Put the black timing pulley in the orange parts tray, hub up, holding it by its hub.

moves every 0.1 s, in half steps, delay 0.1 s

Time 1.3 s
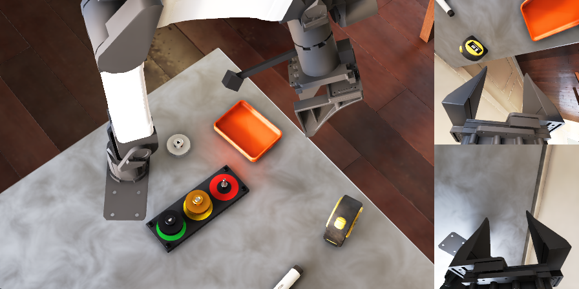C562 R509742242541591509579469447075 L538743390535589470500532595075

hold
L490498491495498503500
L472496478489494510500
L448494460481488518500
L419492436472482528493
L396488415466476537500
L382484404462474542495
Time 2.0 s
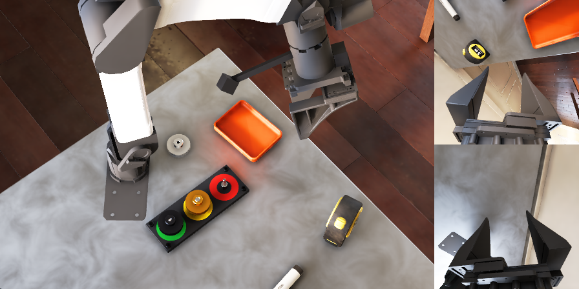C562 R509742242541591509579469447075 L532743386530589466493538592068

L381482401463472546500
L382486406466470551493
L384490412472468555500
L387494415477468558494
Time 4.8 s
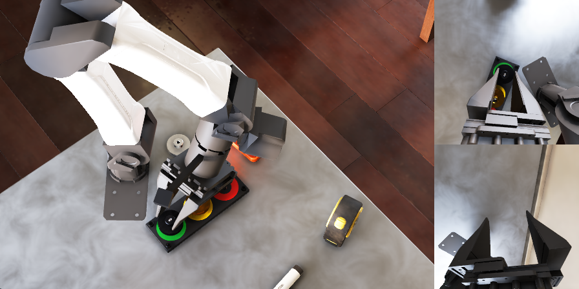C562 R509742242541591509579469447075 L482761352471588462422501562031

L502506492496498501495
hold
L500506494498498501500
hold
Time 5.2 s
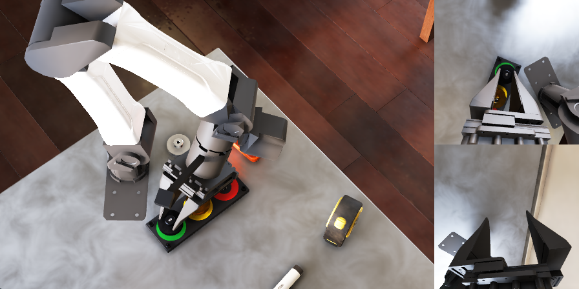C562 R509742242541591509579469447075 L482761352471588461422501562026

hold
L499506496498498501475
hold
hold
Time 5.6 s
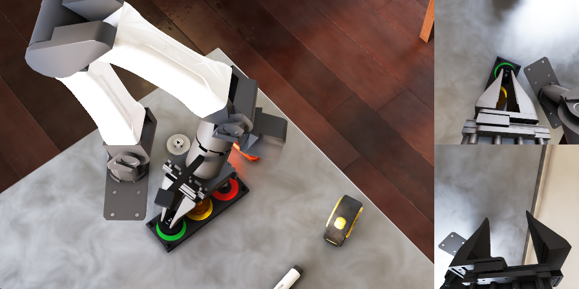C562 R509742242541591509579469447075 L482761352471587461422501562015

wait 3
L501494494
L501480494
L501464494
L503448495498496500500
L509432496498484500500
L517426498496472499500
L531432506496458501500
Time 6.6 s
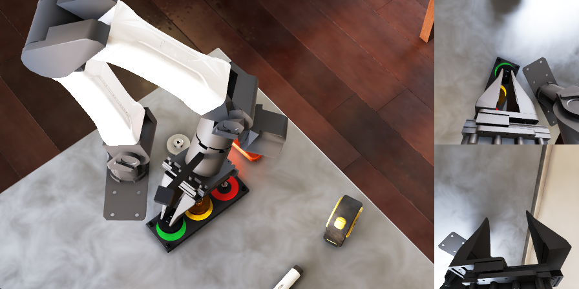C562 R509742242541591509579469447075 L482756352472588461421501561015

L546442514495446503500
L552454522496440509500
L559466528495438511500
L566472533494438507500
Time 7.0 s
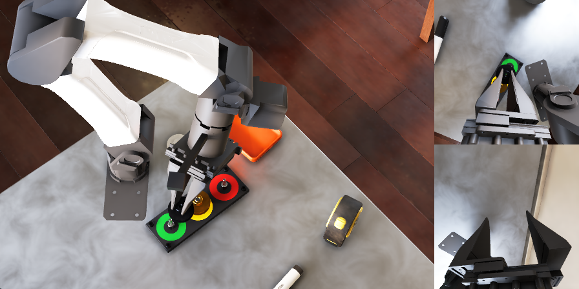C562 R509742242541591509579469447075 L489750355482588456409503542015

L573478539495438503500
L577482547496438499500
L582486552497438495500
L582488558498438493500
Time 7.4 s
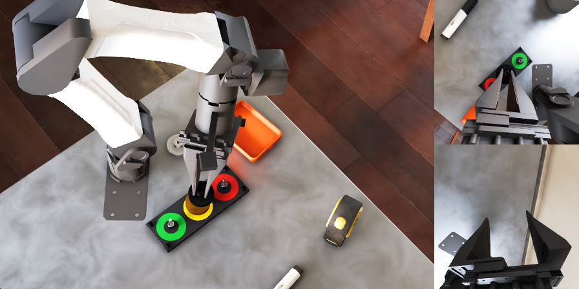C562 R509742242541591509579469447075 L497748361494588452401501514015

L581492562498438493500
L576494567498438493500
L571494570498438493500
L564498572497436495500
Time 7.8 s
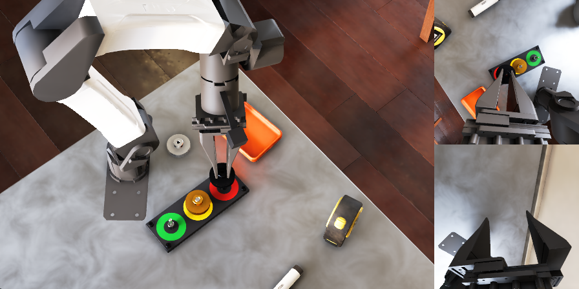C562 R509742242541591509579469447075 L506748370508588453401502486015

L560502573497436495500
L551508573495436497500
L544516571494436499500
L534524569492436500500
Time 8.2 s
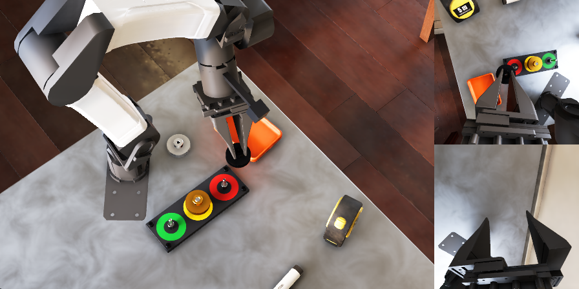C562 R509742242541591509579469447075 L512749380522588457409503459015

L525532564491436502500
L520536565492436500500
L518536567495438497500
L516536558497444495500
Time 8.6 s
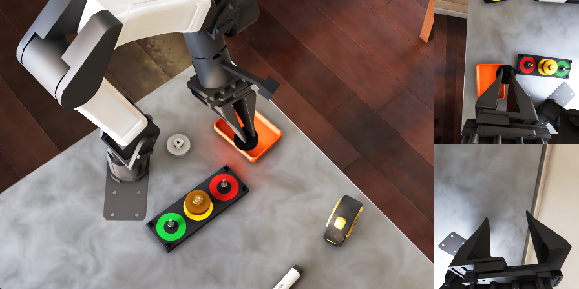C562 R509742242541591509579469447075 L514753390531588463424500435015

L515530545500454494500
L515520531502466492500
hold
hold
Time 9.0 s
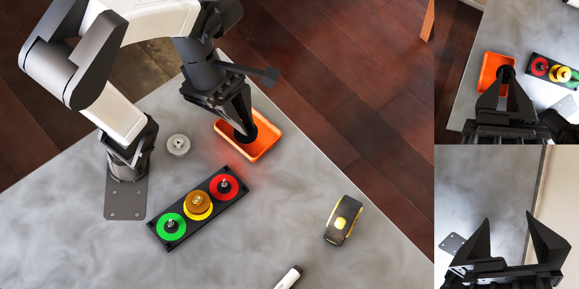C562 R509742242541591509579469447075 L514758395537588469438499422015

hold
L513496520502498492500
L515498529504502491500
L513506530502504492500
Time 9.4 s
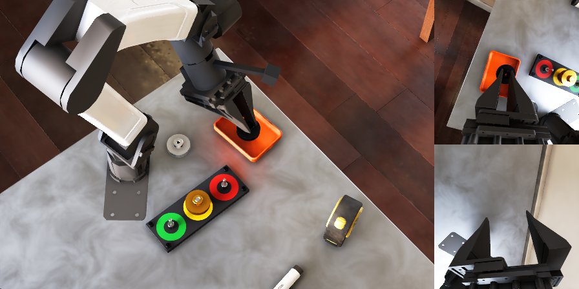C562 R509742242541591509579469447075 L515758397540588472440502420015

L511514528
L509516521502504492500
L505518512501504494500
L505522505500504494500
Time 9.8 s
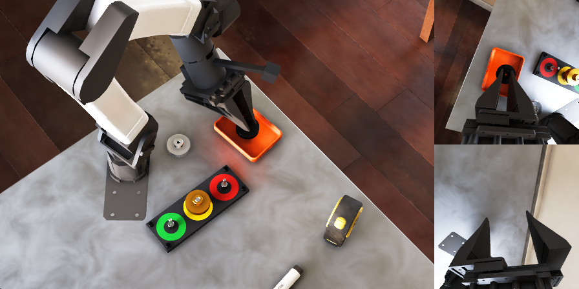C562 R509742242541591509579469447075 L515761399539588471440500420015

L504526501
L503526497
L503522497
hold
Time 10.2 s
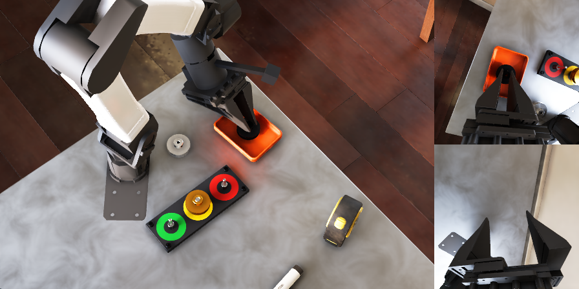C562 R509742242541591509579469447075 L515764399538588470439500421015

hold
hold
hold
L500506500500500498510
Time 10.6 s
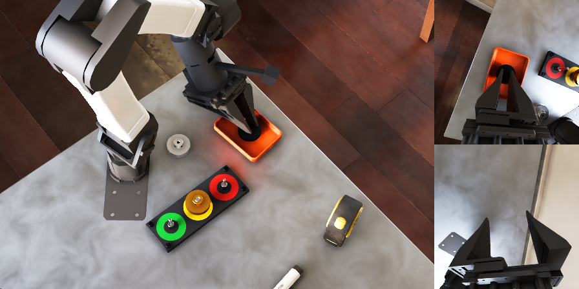C562 R509742242541591509579469447075 L516764399540587470439501421015

L500502500500500500514
hold
L500500500
L500488500500500498500
L500470502
L499442504
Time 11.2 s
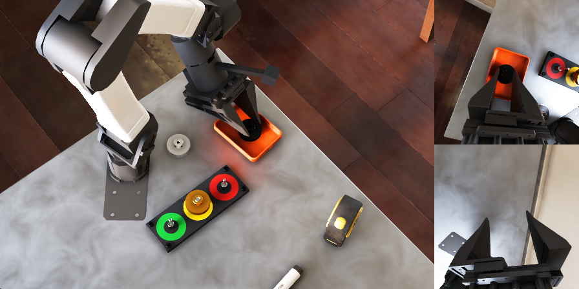C562 R509742242541591509579469447075 L516764399540587470439501421029

L500410508503500497514
L497386514
L487378509503502497516
L476390498
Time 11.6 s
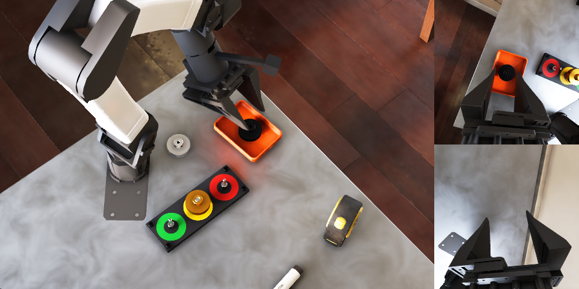C562 R509742242541591509579469447075 L517754402542587474440505420051

L470412488
L471440482
L478462480493504504500
hold
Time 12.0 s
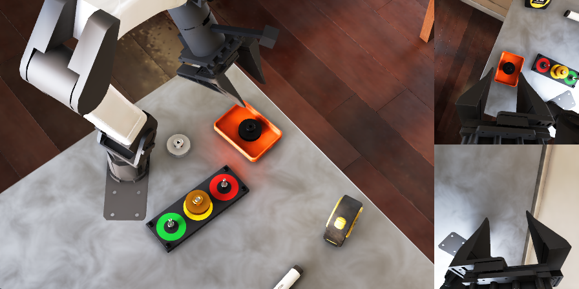C562 R509742242541591509579469447075 L515742403542587474440505420052

hold
hold
hold
hold
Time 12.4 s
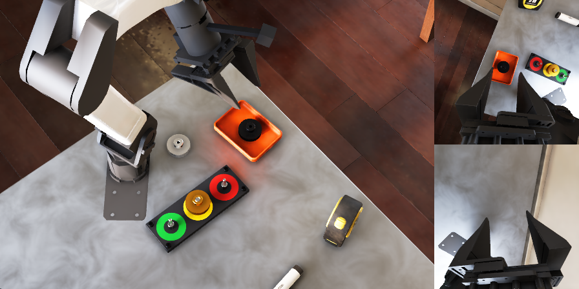C562 R509742242541591509579469447075 L513742401540587470440501420052

hold
hold
hold
hold
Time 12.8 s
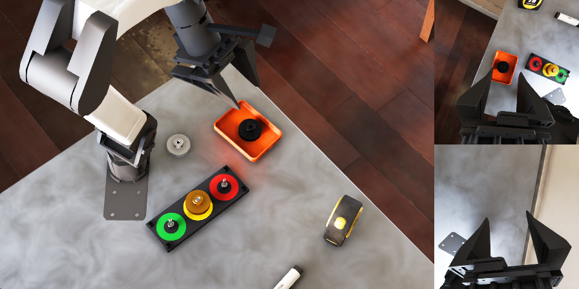C562 R509742242541591509579469447075 L513742401540587470440501420052

hold
hold
hold
hold
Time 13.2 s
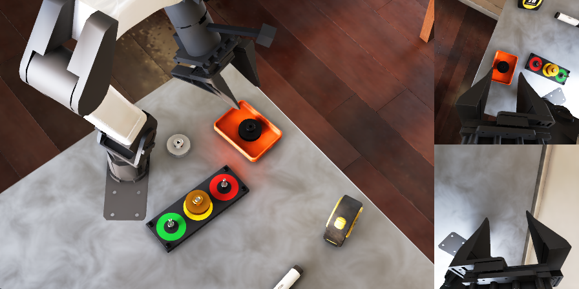C562 R509742242541591509579469447075 L513742401540587470440501420052

done
